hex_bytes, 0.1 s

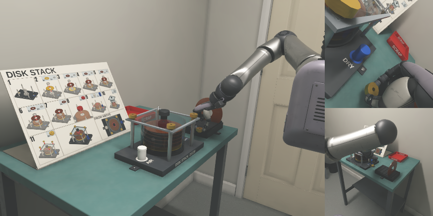R 159 335 942, -1 100 -1, -81 0 58, 11, tips 13 23 104, 13 54 105, 5 38 53, -8 36 46. Base. Camera 388, 1 27 96, 100 -5 0

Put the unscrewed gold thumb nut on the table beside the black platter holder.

80380584B800800800FFF800800800800800800800800800800800800800800800
